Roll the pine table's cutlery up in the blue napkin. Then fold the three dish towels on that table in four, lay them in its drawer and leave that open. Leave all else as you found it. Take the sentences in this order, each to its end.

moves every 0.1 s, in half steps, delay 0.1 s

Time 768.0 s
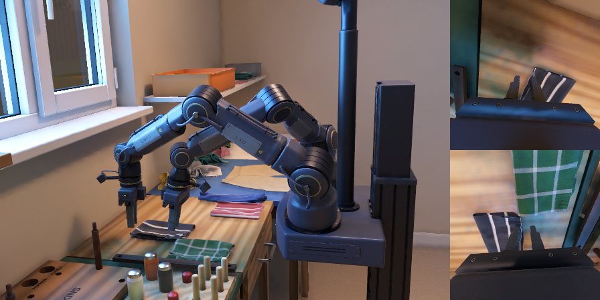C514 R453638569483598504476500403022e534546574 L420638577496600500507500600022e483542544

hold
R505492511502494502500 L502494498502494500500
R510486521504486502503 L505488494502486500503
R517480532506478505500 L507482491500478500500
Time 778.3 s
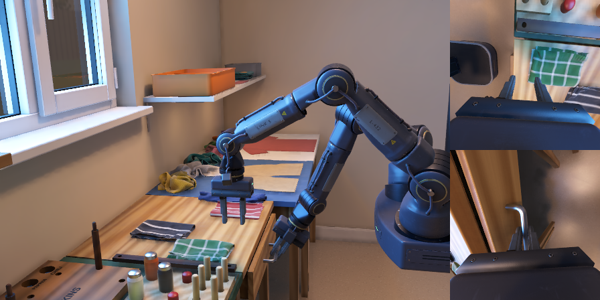C514 R533675590449585513582553479012e591554564 L500626545500600500403500525040e566529525

R519502496
R515502496
hold
hold
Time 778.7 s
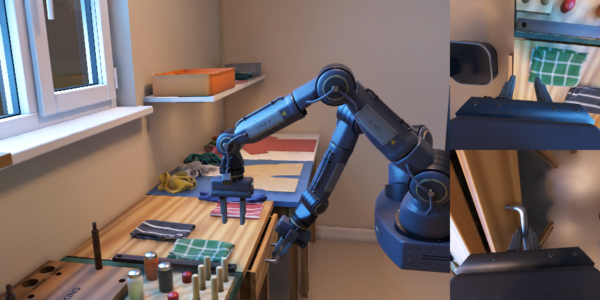C514 R535675590449585513583553479012e592554564 L500626545500600500403500525040e566529525

R517502496498502496500
R523504494
R531504491497500494500
R535504490497500492500
R537504490497502492500
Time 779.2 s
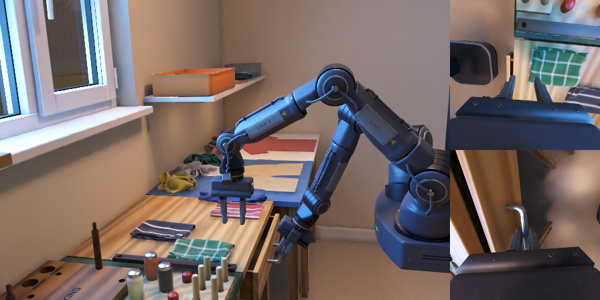C514 R538675589451586513584551479012e593553564 L500626545500600500403500525040e566529525

R539504490497502492500
R539504490497502492500
R539504490495502491500
R540504488495502489500
